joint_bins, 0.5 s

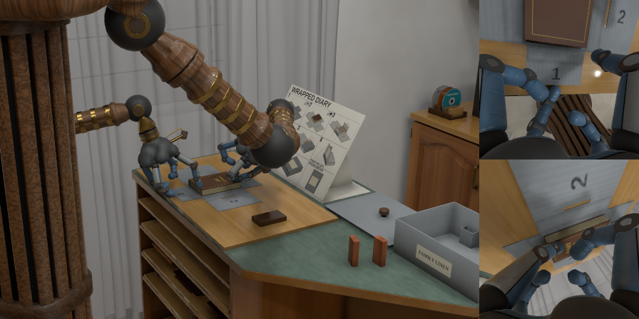R joints 51 44 -81 79 73 -76 -70, 696 -160 50, -1 53 -85, -2 85 53, 15, tips 0 0 178, 34 0 132, 0 34 132, -35 0 132. L joints 53 28 -97 106 -144 82 -21, 548 -22 32, 11 -34 -93, 30 -89 36, 74, tips 0 84 179, 34 0 132, 0 -9 178, -35 0 132. Torso joints 521. Base. Camera -1124 -1107 902, 83 42 -36, 46 -89 0

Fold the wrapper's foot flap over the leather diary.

128 128 128 128 128 128 128 37 128 129 128 128 128 128 128 128 128 128 128 128 123 129 132 127 129 129 129 97 128 128 128 128 128 128 128 128 128 128 128 128 128 128 128 128
